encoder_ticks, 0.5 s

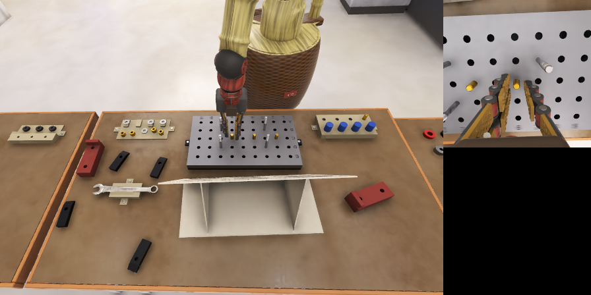R joints 45 13 41 104 1 23 -27, 356 -321 69, 0 0 -100, -33 -94 -1, 23. Torso joints 322. Base. Camera 858 -497 709, -57 15 -81, 31 95 -4
2559,2191,2512,3226,2057,2310,1746,23,322,0,0,2048

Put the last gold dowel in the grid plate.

2483,2073,2479,3311,2054,2377,1824,23,322,0,0,2048
